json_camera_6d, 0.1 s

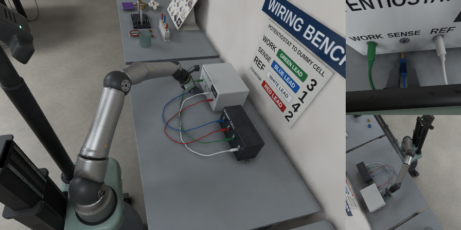R 141 -139 1184, 60 41 69, 22 74 -64, 11. Base. Camera 796, 7 -67 -74
{"arm": {"position": [0.141, -0.139, 1.184], "rotation": [0.768, -0.536, -0.351, 0.223, 0.737, -0.638], "gripper": 0.011}, "base": [0.000, 0.000, 0.000]}

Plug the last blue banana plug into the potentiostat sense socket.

{"arm": {"position": [0.133, -0.145, 1.172], "rotation": [0.768, -0.536, -0.351, 0.223, 0.737, -0.638], "gripper": 0.000}, "base": [0.000, 0.000, 0.000]}
